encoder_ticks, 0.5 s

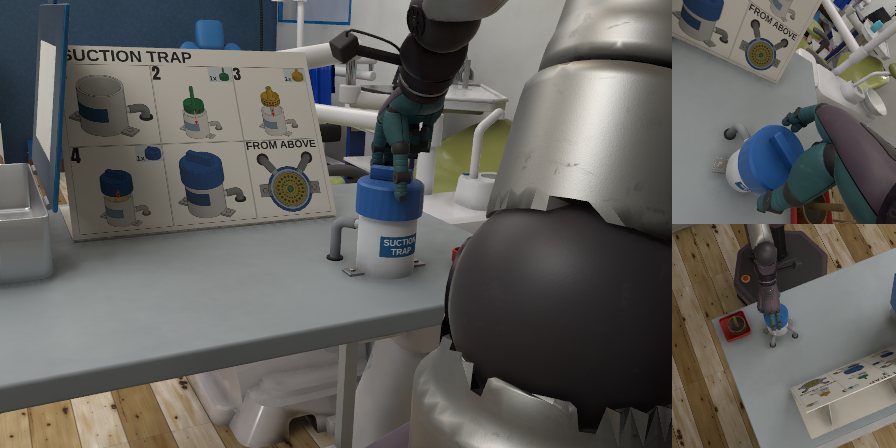R joints 79 30 45 98 -38 26 22, 469 -368 124, 1 0 -100, 79 -61 1, 94, tips 15 -6 124, 24 103 125, 6 103 125, -10 42 56, -22 41 52. Torso joints 625. Camera -52 284 312, 66 -70 -29, -72 -70 5
2951,2385,2562,3165,1613,2342,2300,94,15,-6,124,24,103,125,6,103,125,-10,42,56,-22,41,52,625

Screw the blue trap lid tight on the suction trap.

2997,2372,2606,3159,1651,2368,2246,96,15,-12,123,23,106,124,6,107,125,-10,40,64,-22,40,57,625
